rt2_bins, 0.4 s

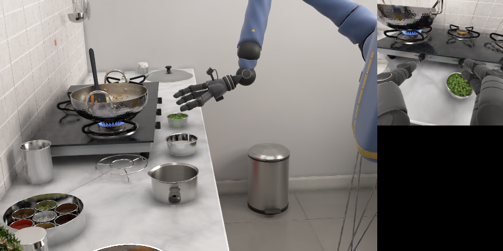R 808 23 113, 88 34 -33, 36 -93 0, 110, tips 0 -67 177, 15 66 178, -15 65 178. Base. Camera 362 1850 658, 21 -92 -32, -98 -21 -4

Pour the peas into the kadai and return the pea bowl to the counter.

0 119 85 120 111 167 152 71 128 128 128 128 128 128 128 128 128 128 128 128
